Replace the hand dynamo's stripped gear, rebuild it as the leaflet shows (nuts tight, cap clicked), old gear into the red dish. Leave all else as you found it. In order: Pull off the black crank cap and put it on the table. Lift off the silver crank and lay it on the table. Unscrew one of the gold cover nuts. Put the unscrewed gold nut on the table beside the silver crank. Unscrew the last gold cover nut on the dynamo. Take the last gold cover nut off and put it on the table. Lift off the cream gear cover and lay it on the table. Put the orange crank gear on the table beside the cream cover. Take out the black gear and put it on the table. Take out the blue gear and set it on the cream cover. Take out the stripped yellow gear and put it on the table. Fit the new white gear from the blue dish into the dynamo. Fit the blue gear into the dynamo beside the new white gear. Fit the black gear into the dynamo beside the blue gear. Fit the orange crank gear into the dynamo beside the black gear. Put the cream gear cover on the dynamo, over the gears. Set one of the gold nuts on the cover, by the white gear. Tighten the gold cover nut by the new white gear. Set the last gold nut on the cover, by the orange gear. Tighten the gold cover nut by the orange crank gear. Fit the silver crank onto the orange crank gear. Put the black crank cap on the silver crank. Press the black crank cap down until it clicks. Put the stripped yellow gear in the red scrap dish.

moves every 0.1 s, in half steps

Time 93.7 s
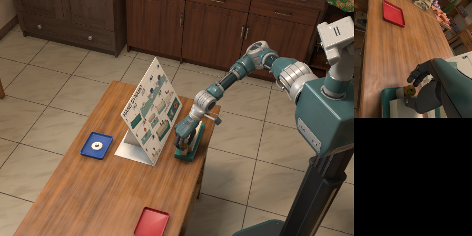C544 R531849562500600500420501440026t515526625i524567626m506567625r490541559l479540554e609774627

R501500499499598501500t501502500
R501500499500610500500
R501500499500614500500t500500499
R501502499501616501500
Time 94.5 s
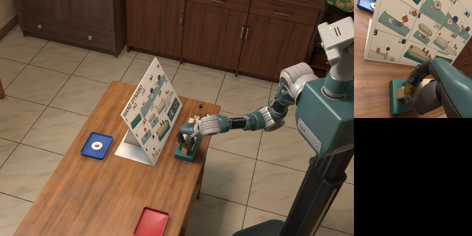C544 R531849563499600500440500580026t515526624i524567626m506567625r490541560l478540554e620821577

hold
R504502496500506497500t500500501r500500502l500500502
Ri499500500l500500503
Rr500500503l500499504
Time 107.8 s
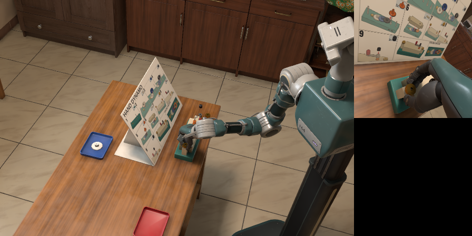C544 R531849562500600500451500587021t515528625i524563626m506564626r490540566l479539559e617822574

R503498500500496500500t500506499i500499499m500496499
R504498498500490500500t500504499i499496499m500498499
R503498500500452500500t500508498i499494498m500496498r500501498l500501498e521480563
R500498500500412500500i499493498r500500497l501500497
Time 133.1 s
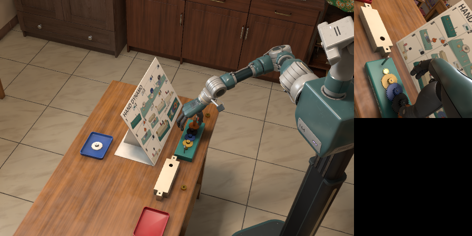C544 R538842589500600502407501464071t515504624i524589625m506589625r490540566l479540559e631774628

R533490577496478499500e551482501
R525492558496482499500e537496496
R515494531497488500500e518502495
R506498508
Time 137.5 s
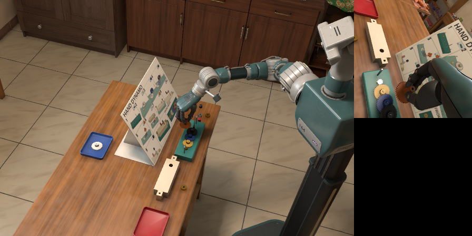C544 R531832584501600500412501453006t515534624i524555626m507556625r490542556l478542551e627785623

R437512409500500503500
R437512409
R437512409e411530464
R437512409e415536451
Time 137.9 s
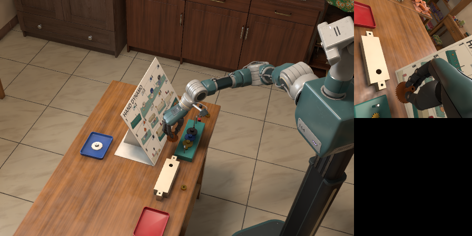C544 R515835563500600501412501453006t515534624i524555626m507556625r490542556l478542551e608789618

R437512409e420540439
R438512410e425540431
R440514409
R441524413
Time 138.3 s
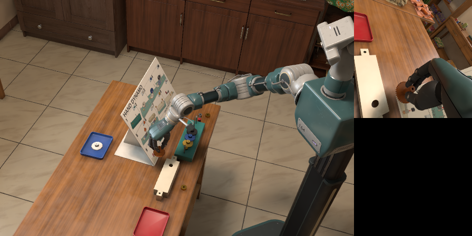C544 R503838546501600500412501453006t515534624i524555626m507556625r490542556l478542551e591798604

R446538420
R452560431
R461576442
R468582452
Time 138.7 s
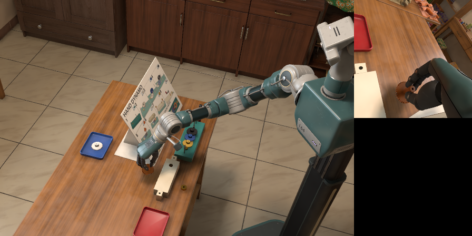C544 R491852530501600500412501452006t515534624i524555626m507556625r490542556l478542551e582804588

R476576461
R486560479t503509497i499495498r500501500
R497542494
R503522500
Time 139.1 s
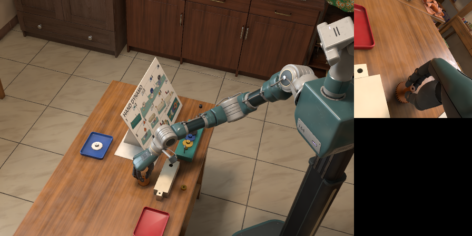C544 R488863526500600500412500453006t516535624i524555626m507556625r490543556l478542551e580807579

hold
hold
Rt501506498i499496499m499498499
Rt500502500i500499500m500499500
Rt500499500i500501500m500501500
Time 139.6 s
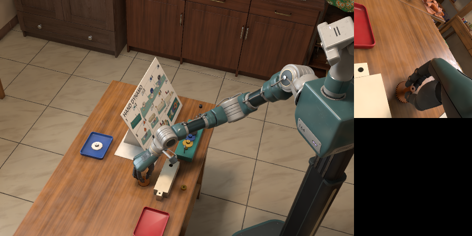C544 R488864526500600500412500453007t516534624i525556626m506556625r490543556l478542551e580807579

R503498500500498500500t500499500i500501500m501502500
Rt500498500i500502500m500502500
R501496501500500500500t500498500i500503500m500503500
R503482500t500495500i500507500m500507500r500499501l500499501
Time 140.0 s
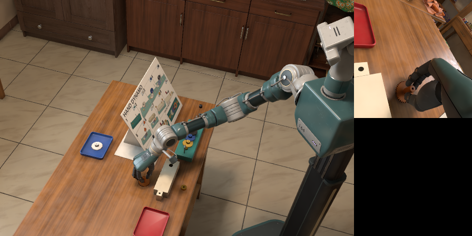C544 R488863526500600500412500452012t516531624i525558626m507559625r490543556l478542551e580807579

R503466500t500494500i499509500m500508500r500500503
R507452504t500496500r500499504l500498505
R512446511r500497504l500499504
R519456520t499500500r500498506l501498504
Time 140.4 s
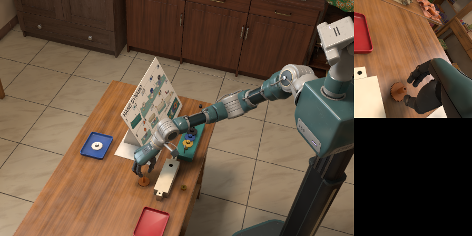C544 R490854528500600500412500452025t516527624i524567626m507566625r490540561l478540555e580806583

R524472525m500501500l501499504
R518486516l501500504
Rr500500502l500500502
Rl500500501
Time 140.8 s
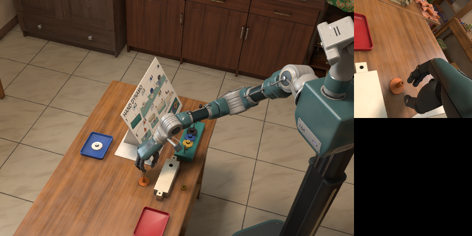C544 R492851531500600500412500452025t515527624i524567626m507567625r490540565l479539559e582805587

Rr500500501
hold
Rt500496501i499506501m499496498
Rt500484502i498519502m498484486
Rt500471501i495530500m499479470
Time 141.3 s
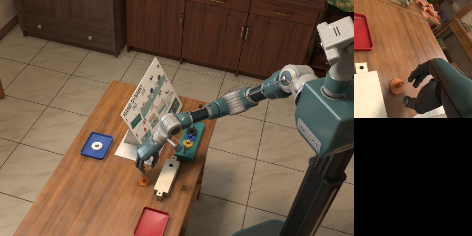C544 R492851531500600500412500452031t515522625i523574627m505561621r490540566l478539559e582805587

Rt500467498i493531497m501482459
Rt501476497i494520496m501493466
Ri496509497m501498483
Rt500495499m500499494
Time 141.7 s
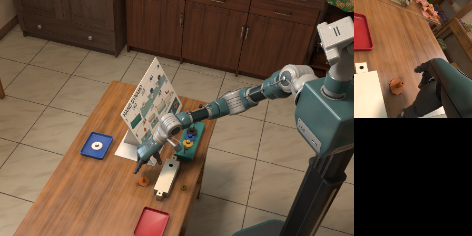C544 R492851531500600500412500452069t515490624i516603625m506544578r490540566l478539559e582805587

Rm500500497
hold
R504496501t500504501i500498500
R515480514t500509502i500492501
R528462531t500514501i500490500
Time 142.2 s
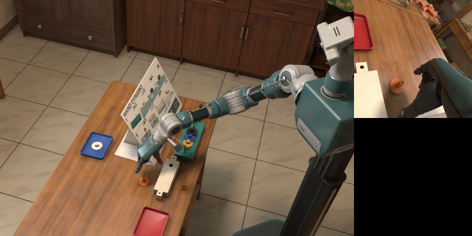C544 R493850531500600500412500452064t515491624i515596627m506544575r490540566l478539559e583804589

R545464555t500512501
R559478571
R565490580t500506499i500495499
R565494582t500509500i500489500
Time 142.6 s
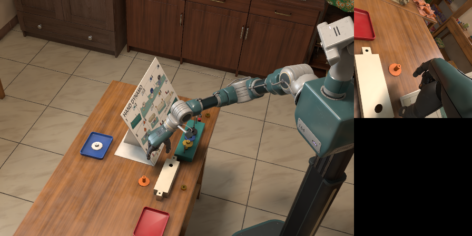C544 R504845546500600500412500452048t515504625i515589625m506544575r490540566l478539559e593799603

R567498581t500510500i500488500
R568502582t500510500i500488500e573460565
R568504582t500508500i500488500
R567504584t500509500i500488500
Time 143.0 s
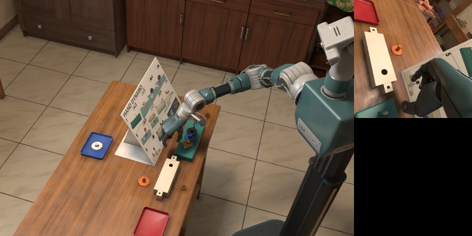C544 R518845563500600500412500453028t515516625i515574626m506543575r490540566l478539559e609791617

R565502582t500509500i500494500
R567504581t500510500i500496500
R567504581t500503499i500494499m500500499
R564504578t500502500i500498500
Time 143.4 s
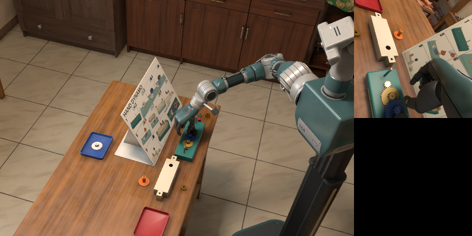C544 R531846581500600500412500453014t515526625i515566626m506543574r490540566l478539559e626782625

R555504567501502499500t500502499i500498499
R542504549t500507499i500496499m500500499r500500499l500501499
R522502526t500501500i499500500m500500501r500500501l501500500
Rt500503499i500497499m500500499r500500499
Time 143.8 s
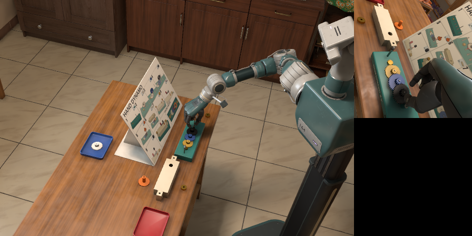C544 R540846592500600500411500454008t515530624i515562625m506543573r490540565l478539559e636777626

Rt500499501i500503501m500500501r500500501
R500500497
R501502499
R500520497
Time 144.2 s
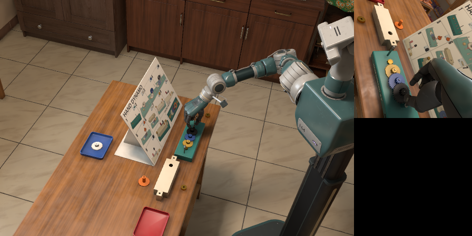C544 R540846593500600500411500454010t515529625i516565626m506543574r490540566l479539559e636777626

R498538496
R498542496
R500532497
R501516499
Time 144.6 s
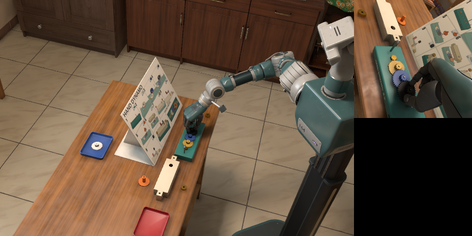C544 R540854592500600500411501454011t515529625i516565626m506543574r490540566l479539559e634780625

hold
Ri499501500
R501504499500500500500
Rt500504500i500497500
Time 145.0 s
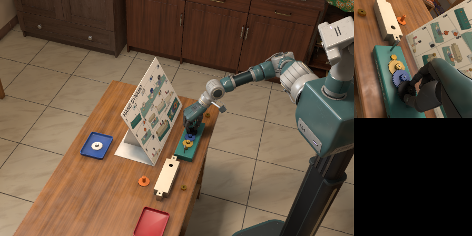C544 R539854592500600500411500454010t515529625i515565625m506543574r490540566l479539559e634780625

Rt500507500i500495500
hold
Rt500507499i501494500
Rt500501499i501494500
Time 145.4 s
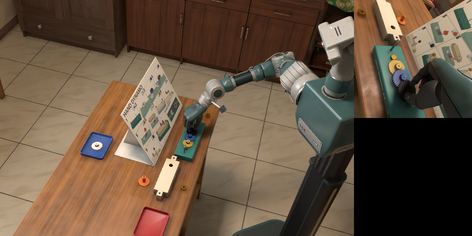C544 R540854592500600500411500454004t515533625i516560626m506543574r490540566l479539559e634780625

Rt500504499i500498500
Rt501508498i501494498m500500499r500500499l500500499
Rt501512497i501493497m500500497r500500497l500500497
Rt501511497
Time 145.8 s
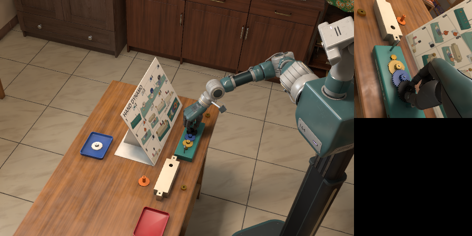C544 R539854592500600500411500454002t515534625i516559626m506543572r490540564l479539558e634780625

Rt500511497i501492497m500500497r500500497l501500497
R503500497t501510497m500500497r500500497l501501497
R503484497
R501460496m500500497r500500497l500500498
R500430494t501507498i501493498m500500497l500501498e514492502
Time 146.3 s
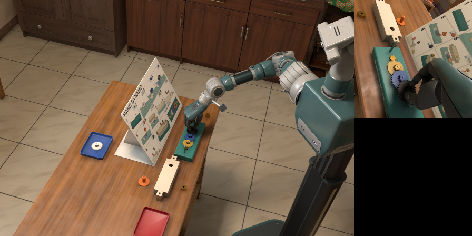C544 R539851593500600500411500454002t515535625i516559625m506544569r490540561l479540554e635779626

R501414487t501506499i501495499m500500497r500501498l500501499e515502495
R497434456m500500499r499502500l500501500e497510494
R487466423l500500501
R482496402i501494498m500500501
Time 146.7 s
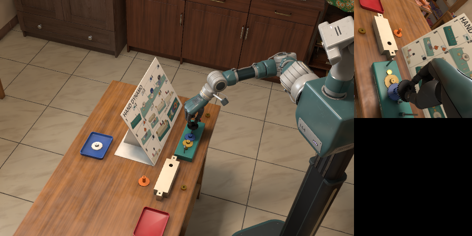C544 R539838584500600500411500454002t515535625i516560626m506544567r490541560l479541554e635781625

R480514395
R482522393
R483522395
R485524396499498501500
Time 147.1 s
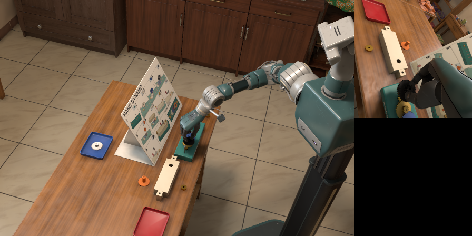C544 R534842563500600501411501454002t515534625i516560626m506544568r490542560l478540554e623790619

R485526396t501507498i501493498
R485530396t501508498i501492498m500500499e458568434
R483530397500500500500t501507498i501493498r500500499e462568424
R483530397t501506498
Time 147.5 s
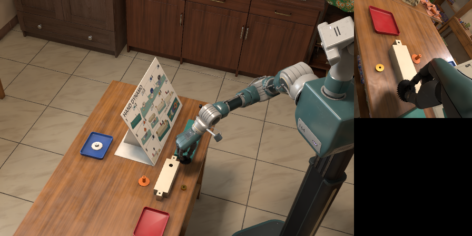C544 R530848541500600500412500453002t515535625i516560626m507544567r490542560l478540554e614804606

R485530399t501507498
R486532397t501506498i500494498
R486532397m500500501r500500501
R485530399
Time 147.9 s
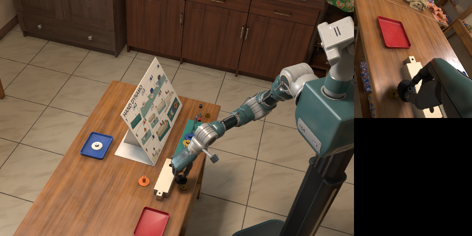C544 R526854519500600500412500453003t515534625i516559626m507544567r490541559l478540554e606814588

R485532404t501507498
R490542428t501508498i501493498
R496550458t501509498i501492498m500500499r500500499
R499544483i501491497m500500498r500501498l500501499
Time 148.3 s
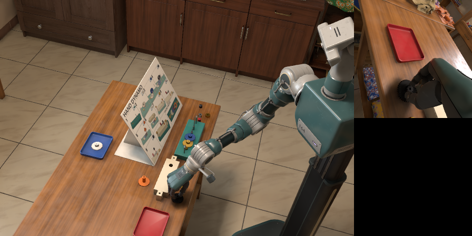C544 R524862504500600500412501453002t515534625i516559626m507544568r490541560l478540554e603819574

R501530496t501508498
R503514500t501505498i501494498
R504508501500498500500m500500501r500500501l501499501
Rt501506498
